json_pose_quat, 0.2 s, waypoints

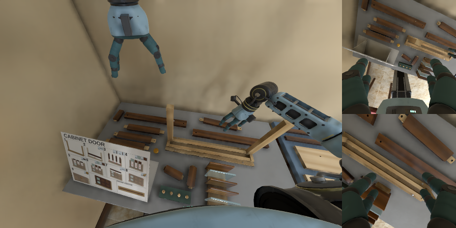R 417 -376 972, 4 15 -99, 22 -97 -13, 85, tips 19 -50 131, 19 51 131, -19 51 131, -19 -51 131. L 452 28 1299, 0 0 -100, 0 -100 0, 112, tips 19 66 131, 19 -66 131, -19 -66 131, -19 66 131. Base. Camera 129 -14 1466, 63 -10 -77, -16 -99 0
{"right": {"position": [0.417, -0.376, 0.972], "rotation": [0.071, -0.991, -0.108, -0.029], "gripper": 0.085, "thumb": [0.019, -0.050, 0.131], "index": [0.019, 0.051, 0.131], "middle": [-0.019, 0.051, 0.131], "ring": [-0.019, -0.051, 0.131]}, "left": {"position": [0.452, 0.028, 1.299], "rotation": [0.001, -1.000, 0.000, 0.001], "gripper": 0.112, "thumb": [0.019, 0.066, 0.131], "index": [0.019, -0.066, 0.131], "middle": [-0.019, -0.066, 0.131], "ring": [-0.019, 0.066, 0.131]}, "base": [0.000, 0.000, 0.000]}

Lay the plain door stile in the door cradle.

{"right": {"position": [0.429, -0.380, 0.936], "rotation": [0.049, -0.961, -0.272, -0.032], "index": [0.019, 0.050, 0.132], "middle": [-0.019, 0.050, 0.132], "ring": [-0.019, -0.050, 0.132]}, "left": {"rotation": [0.000, -1.000, 0.000, 0.000]}, "base": [0.000, 0.000, 0.001]}
